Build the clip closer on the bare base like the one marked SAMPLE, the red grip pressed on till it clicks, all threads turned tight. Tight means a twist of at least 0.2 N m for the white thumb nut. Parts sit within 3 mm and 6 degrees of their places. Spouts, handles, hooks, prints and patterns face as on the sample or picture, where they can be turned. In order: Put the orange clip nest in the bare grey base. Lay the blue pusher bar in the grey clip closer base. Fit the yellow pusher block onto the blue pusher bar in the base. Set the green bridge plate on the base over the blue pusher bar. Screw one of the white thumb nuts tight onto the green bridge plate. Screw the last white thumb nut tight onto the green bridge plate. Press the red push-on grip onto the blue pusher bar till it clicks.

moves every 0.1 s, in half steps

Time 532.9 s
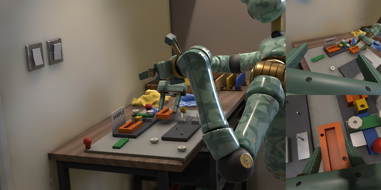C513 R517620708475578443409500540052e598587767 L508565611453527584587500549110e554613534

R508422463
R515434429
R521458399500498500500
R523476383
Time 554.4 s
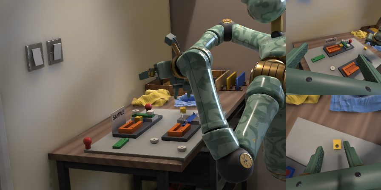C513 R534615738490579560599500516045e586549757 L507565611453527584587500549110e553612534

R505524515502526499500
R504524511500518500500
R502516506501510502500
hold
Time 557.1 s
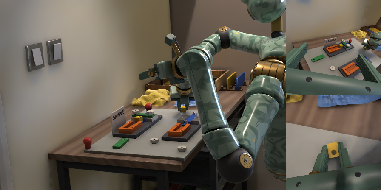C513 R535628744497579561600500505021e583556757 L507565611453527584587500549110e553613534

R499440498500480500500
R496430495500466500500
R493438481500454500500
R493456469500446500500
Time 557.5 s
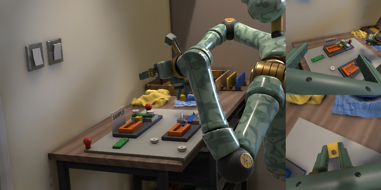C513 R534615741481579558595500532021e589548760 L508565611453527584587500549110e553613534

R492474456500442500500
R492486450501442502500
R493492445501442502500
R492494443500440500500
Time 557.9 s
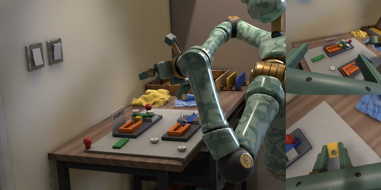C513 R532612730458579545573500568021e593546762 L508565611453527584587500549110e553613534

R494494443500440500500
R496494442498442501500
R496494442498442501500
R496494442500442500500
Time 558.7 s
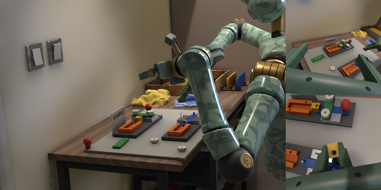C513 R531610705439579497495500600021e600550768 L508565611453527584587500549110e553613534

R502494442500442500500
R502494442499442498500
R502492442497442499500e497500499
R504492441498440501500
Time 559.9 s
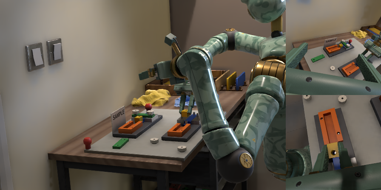C513 R533618677476579444409501541021e591559764 L507565611453527584587500549110e554612534

R503522501
hold
R502500499
hold
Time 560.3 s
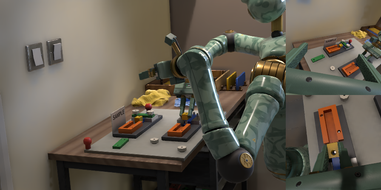C513 R533619677477579443408501539021e590561764 L508565611453527584587500549110e554612534

hold
R499502498502498499500
R499506496504498501500
R499510496
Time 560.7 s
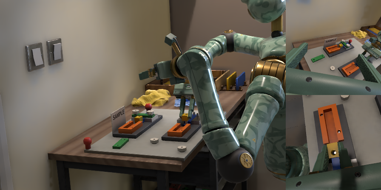C513 R533621677478580445408501538021e589561763 L508565611453527584587500549110e554612534

R500510500
R501510502
R502510499
R502510499
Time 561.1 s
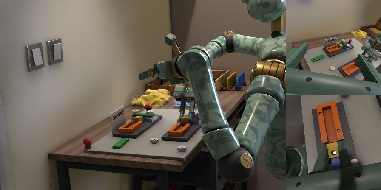C513 R533623677478580445408501538021e589562763 L508565611453527584587500549110e554612534

R500510500
R501510502
R500508500
R502504499
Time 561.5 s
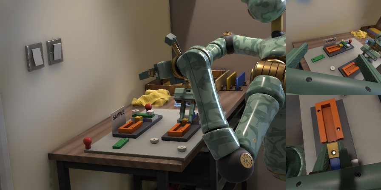C513 R533625677478580445408501538021e588563763 L508565611453527584587500549110e554612534

hold
hold
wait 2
R500500500500500500521
hold
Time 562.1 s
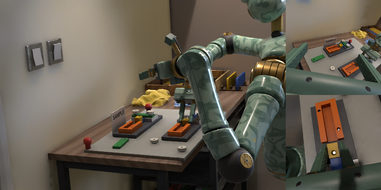C513 R533625677478580445408501538027e589564763 L508565611453527584587500549110e554612534

hold
hold
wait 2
R502482499 L497508503491498493500
R503462501500502500500 L491520510480494486500
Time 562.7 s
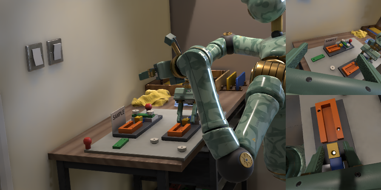C513 R533624677478580445408501538042e589563763 L507565611453530583587499549110e553611533

R506444517500508500500e524462513 L486532516467490478500
R512440534500512500500 L487540517458490473500
R517452541500512500500 L490532512464490477500
R517470541500510500500 L493522509475492484500
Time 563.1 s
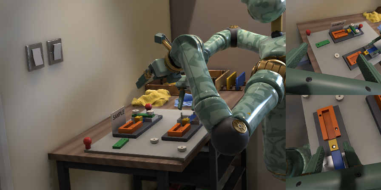C513 R535614681474580446410500544042e595556767 L504572614455554571584499555110e549588525

R515480541502508499500 L495518504481494488500e524374468
R515482541502506499500 L494516502483494487500e554322468
R517482541502508499500 L498514505484494486500
R524474559500512500500 L488526515479490482500
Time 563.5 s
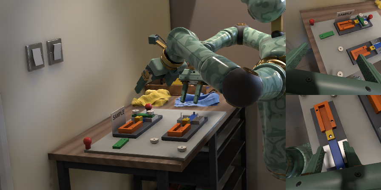C513 R538609691471581449413500550042e604555771 L503576615457569558580499560110e557555520

R532462588500516500500 L476548528468482476500
R540454609502518499500 L462566548470474477500
R543452614502520499500 L455578563482468485500
R542452610501522497500 L446586568494464494500
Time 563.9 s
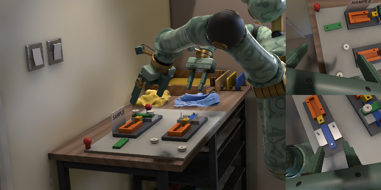C513 R546600712464581454421500561042e626556778 L495588624461585536568500573110e548525541

R542452608501520497500 L444586569500464500500e411490611
R539462601502518499500 L443584572505464507500e401540591
R533476584502516499500 L441582572509462514500e402572580
R520500555501514497500 L447574564511466517500e416582569
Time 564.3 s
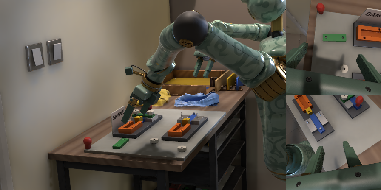C513 R554592733458581459430500571042e644560779 L483607639450583525546501589110e529529563

R507522525 L456562548511474517500e438578552
R502524506502504499500 L468550529507482512500
R502512499 L479540512505488507500
L491524503
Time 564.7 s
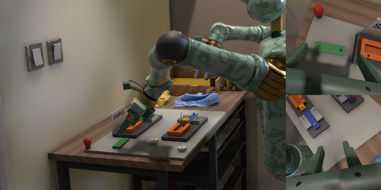C513 R555596736457582462433500574042e647562778 L476618647440577521532500595110e519541573

L497510499501498502500
hold
L500498500
hold
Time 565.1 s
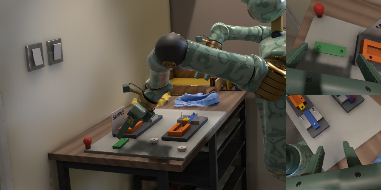C513 R555596736457582462433500574042e647562779 L475620647439577520532500595110e519542573

L494508500501500502500
L484522497501498502500
L478532497501498502500
L480534499501498502500
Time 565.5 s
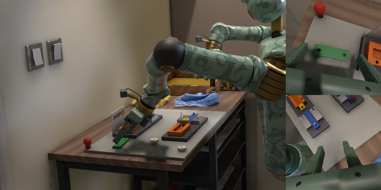C513 R555596736457582462433500574042e646562779 L472624646438576520531500595110e517545574

L485528501
L492522503
L496514501
hold
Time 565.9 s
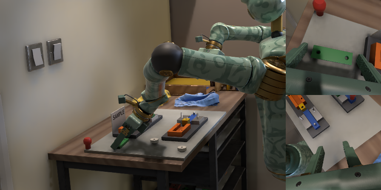C513 R555596736457582462433500574042e646562779 L470629647438576520530500595110e516548576

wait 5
L502498499
hold
hold
L500498500500500500471
hold
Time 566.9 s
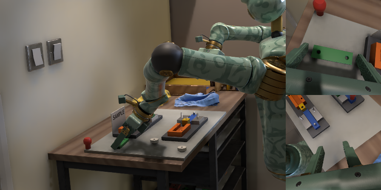C513 R555596736457582462433500574042e646562779 L470629647438576520530500595092e516548576

hold
hold
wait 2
L502476499500500500490
L502448499
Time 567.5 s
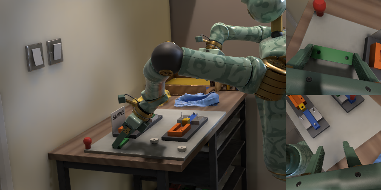C513 R555596736457582462433500574042e646562779 L470629647438576520530500595088e516547576

L500418500
L500402500e522456479
L500402500e520468474
L500416500e516478479
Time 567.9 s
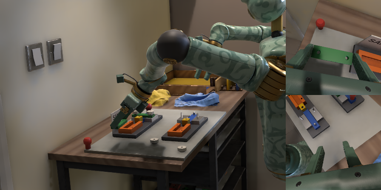C513 R555596736457582462433500574042e647562779 L470611647438576520530500595088e520539571

L499438498
L500456500
L500474500
hold
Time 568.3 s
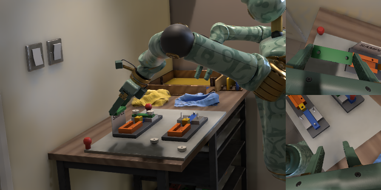C513 R555596736457582462433500574042e646562779 L470599647438576520530500595088e523535569

hold
L500500500
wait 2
L501498497
L498494490
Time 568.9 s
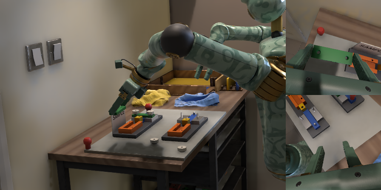C513 R555596736457582462433500574042e646562779 L470599647438576520530500595088e523535569

L494488477
L488482462500502500500
L484474444499504498500
L482466428499504498500
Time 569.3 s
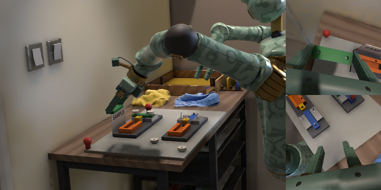C513 R555596736457582462433500574042e646562779 L468595639439576521532500595088e526535562

L485460412499506498500
L492456401497510499500
L500454396497514499500
L510456399499520496500e560522414
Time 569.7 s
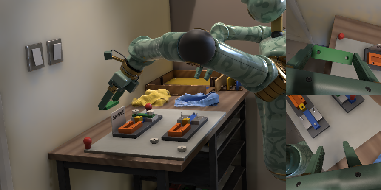C513 R555596736457582462433500574042e647562779 L465588622441577523537500593088e535538544

L520460408499524496500e561528422
L528462418497528497500e557530435
L535466426497534497500e554536442
L541468436497538497500e547536453
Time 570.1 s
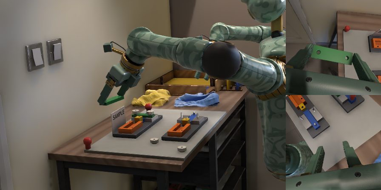C513 R555596736457582462433500574042e647562778 L470580603448579533554500584088e548545529

L544470446497542497500e541534462
L546472458497546497500e531526474
L549472465497548497500e525514482
L551474471497550497500e522496490
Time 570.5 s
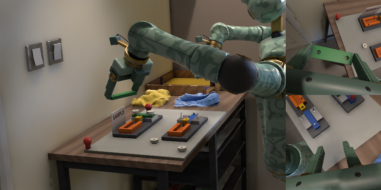C513 R555596736457582462433500574042e646562779 L481573591464580548580500560088e554552522

L549472478497550497500e519482495
L547472483497548499500e516466503
L543474489497544499500e517460505
L537476491497538499500e513460508
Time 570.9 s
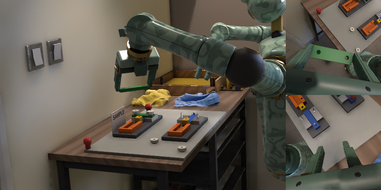C513 R555596736457582462433500574042e647562779 L490568588483581556596500528088e558547522

L531478493497534499500e510460511
L526482495497528499500e507466512
L520486497498522501500e506470511
L515490499500514500500
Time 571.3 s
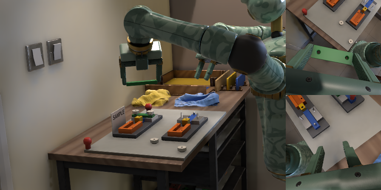C513 R555596736457582462433500574042e646562779 L496564587495582557600500508088e560540524

L508492499500508500500
hold
hold
hold
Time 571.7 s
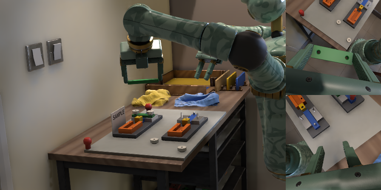C513 R555596736457582462433500574042e646562779 L497563587498582557600500504088e560539525

hold
L501500497
L499508496500498500500
L495518491500494500500
L491532486502490499500
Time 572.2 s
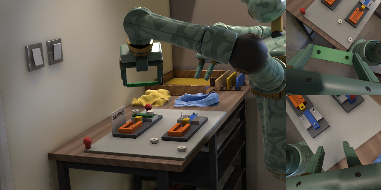C513 R555596736457582462433500574042e646562779 L496566586496582557600500507088e560540524

L484550485502486499500
L480568492500484500500e493560481
L481574507500486500500e484574485
L483564519503492501500e475586490
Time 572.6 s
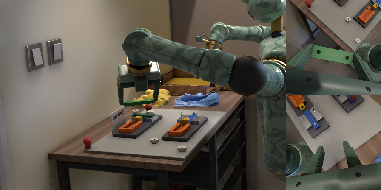C513 R555596736457582462433500574042e646562779 L492579585491581557599499516088e559553520

L487550524503496501500e468588499
Re500498500 L492538524e466586506
Re500500500 L494534530500498500500e472566510
L494540543e471548515
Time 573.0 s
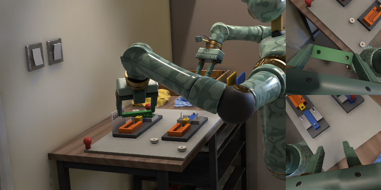C513 R555596736457582462433500574042e646562779 L490589591489581558598499519088e552570521

Re500496500 L494548566501502502500e463542522
L496556595503506501500e452546532
L503550625503510501500e437544548
L516540650503514501500e423540569
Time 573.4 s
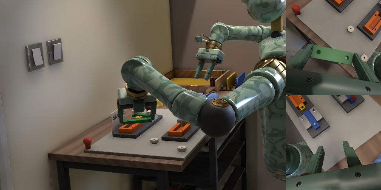C513 R555596736457582462433500574042e646561778 L489601613492580559599500513088e542579528

L532528669504520501500e414528586
L550516680504526501500e413512600
L567504680504528501500e419498610
L580494669504528501500e430486613
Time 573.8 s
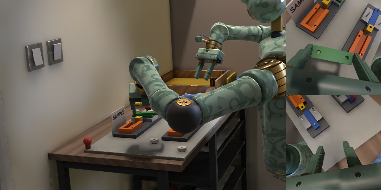C513 R555596736457582462433500574042e646561778 L500604651503579561600500495088e524582549

L591490650504528501500e443476612
L595492632504528499500e455474606
L595494615504526499500e467472597
L594498594504524499500e478474585
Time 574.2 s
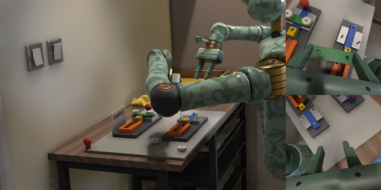C513 R555596736457582462433500574042e646561778 L519603678515579560597501475088e514576572

L587500575504520499500e486478573
L574502558504518499500e492482560
L561504544503514497500e496486546
L544506527503510497500e498492530
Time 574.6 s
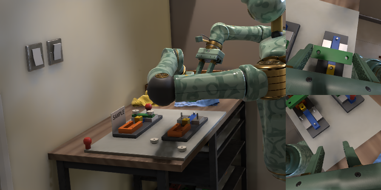C513 R555596736457582462433500574042e647561778 L534604690522578559593501464088e511572586

L524502513
L510500505
hold
hold
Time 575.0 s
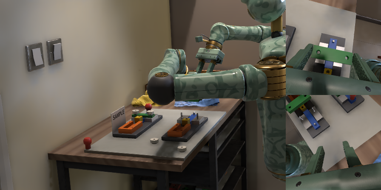C513 R555596736457582462433500574042e647561778 L536604691523577559593501463088e511572588

L501502497
L501522497500502500500
L502542499
L502546499
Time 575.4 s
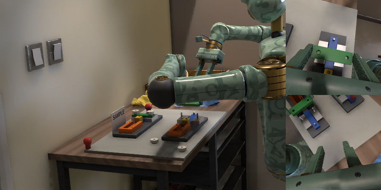C513 R555596736457582462433500574042e647561778 L536609691524577559593501462088e511574588

L501540497
L501522497
hold
hold
hold
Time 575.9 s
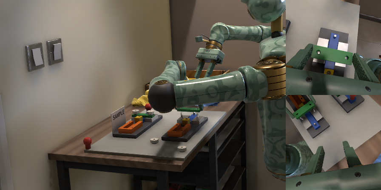C513 R555596736457582462433500574042e647561778 L536614691524577559593501462088e512577587

L502502499
L502506499
L502510499
L500510500
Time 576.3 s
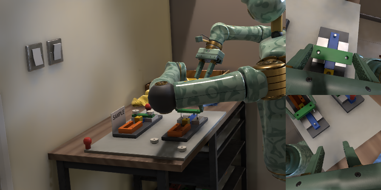C513 R555596736457582462433500574042e647561778 L536616691524577559593501462088e512578587

L500510500
L500510500
L502510499
L502508499
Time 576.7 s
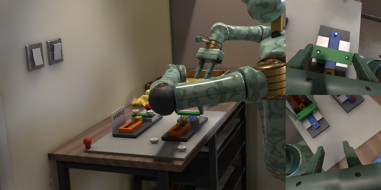C513 R555596736457582462433500574042e647561778 L536618691524577559593501462088e512579587

L502508499
L500510500
L500510500
L500510500
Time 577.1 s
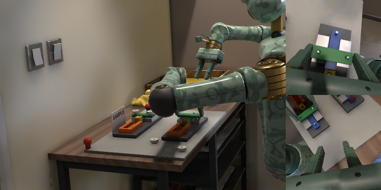C513 R555596736457582462433500574042e647561778 L536621691524577559593501462088e512581587

L501510497
L501510497
L500506500
L500504500
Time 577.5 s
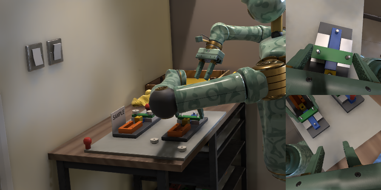C513 R555596736457582462433500574042e647561778 L536623691524577559593501462088e512582587

hold
hold
L502500499500500500521
hold
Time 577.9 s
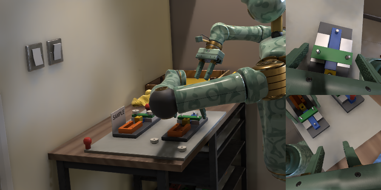C513 R555596736457582462433500574042e647561778 L536623691524577559593500462109e512582587

hold
hold
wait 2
R484494508 L499482498498498501500
R464490517 L499464496496494501500
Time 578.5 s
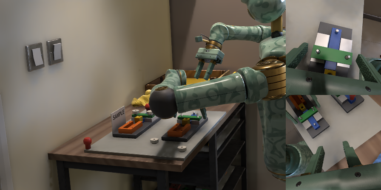C513 R554596736457582462433500574042e645561779 L536621691524577559593500463109e512581587

R439484531 L495454487492480503500
R424480538 L491458469484462504500
R415478541 L483474436477446502500
R416482539e426472489 L477492406473438501500
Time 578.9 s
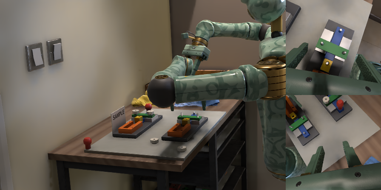C513 R539592744458582461433500574042e632556778 L534613684508583555599499487109e511572584

R432496531 L474500388470434500500
R453510523 L477502383469434496500
R478522515 L480504382469434492500
R493524505 L482504381471434489500
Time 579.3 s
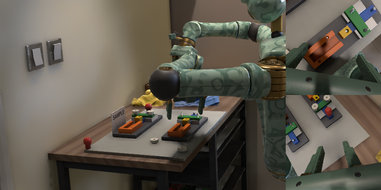C513 R528593749458582461433500574042e623555777 L530613663489592538596499529109e514564572

R500514500 L482502381472432487500
R502506499500500500500 L484502380473432484500
L487502381475434479500e530488425
L489504387479436478500
